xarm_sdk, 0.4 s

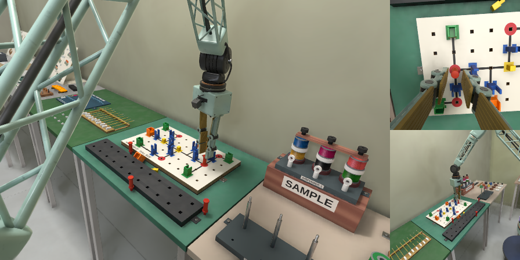R 746 235 69, 0 0 -100, 20 98 0, 31. Base. Camera 103 -249 530, 69 58 -43, 67 -74 7
arm.set_servo_cartesian([746.5, 235.0, 68.5, 179.7, 0.0, 168.4])
arm.set_gripper_position(152)
base.move(0.0, 0.0, 0.0)

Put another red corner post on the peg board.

arm.set_servo_cartesian([710.4, 203.8, 86.2, 180.2, 0.0, 164.4])
base.move(0.0, 0.2, 0.0)
